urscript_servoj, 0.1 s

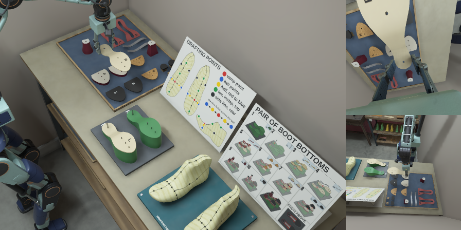R joints 13 34 8 85 5 62 -99, 577 -30 193, 0 16 -99, -100 0 0, 53. Torso joints 412. Base. Camera 8 -1260 1323, 39 50 -77, 79 -61 1
servoj([0.2300, 0.5910, 0.1389, 1.4850, 0.0904, 1.0873, -1.7255])
rq_move(158)
set_torso([0.412])
set_base([0.000, 0.000, 0.0000])

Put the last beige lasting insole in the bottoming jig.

servoj([0.2977, 0.5820, 0.1198, 1.4907, 0.0658, 1.0974, -1.7970])
rq_move(181)
